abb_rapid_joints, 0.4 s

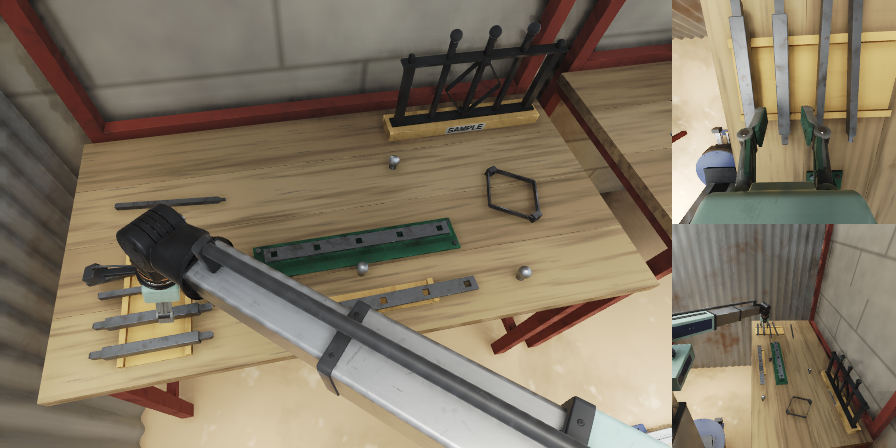R joints 43 80 176 176 11 -69 -46, 695 -542 76, 25 0 -97, 0 -100 0, 44. Torso joints 713. Base. Camera 461 -245 761, -12 -51 -85, -98 19 3
MoveAbsJ [42.7,79.6,176.4,176.4,10.8,-69.1,-45.9], vmax, fine, tool0;
g_MoveTo 43.8;
Set_torso [713.0];
Set_base [0.0,0.0,0.0];

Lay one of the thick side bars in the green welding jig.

MoveAbsJ [42.5,79.3,177.6,177.6,10.8,-68.7,-45.8], vmax, fine, tool0;
